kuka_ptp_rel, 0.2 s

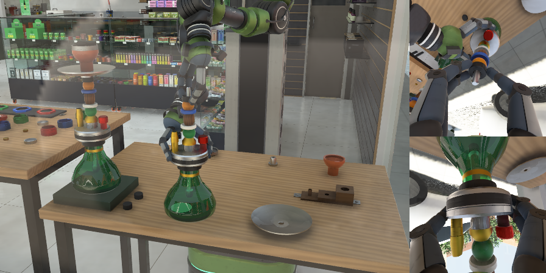R joints -18 12 63 -60 -31 -46, 682 -40 876, 64 45 -62, -58 82 0, 94, tips 0 -53 145, 12 58 146, -12 57 146. L joints -25 37 67 -26 -83 -110, 681 -35 1038, 2 -22 -98, 73 67 -14, 26, tips 0 24 146, 12 -18 147, -12 -20 147. Torso joints 757. Base. Camera 1701 315 1277, -91 -27 -31, -29 96 0

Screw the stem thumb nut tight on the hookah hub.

R: GRIP(79.1)
L: PTP_REL {A1 0.47, A2 -0.48, A3 0.72, A4 2.25, A5 2.46, A6 -5.75}
L: GRIP(7.2)
L: SET_thumb({thumb_x 0.0, thumb_y -23.4, thumb_z -11.0})
L: SET_index({index_x 0.0, index_y 14.9, index_z -7.2})
L: SET_middle({middle_x 0.0, middle_y 18.0, middle_z -7.3})
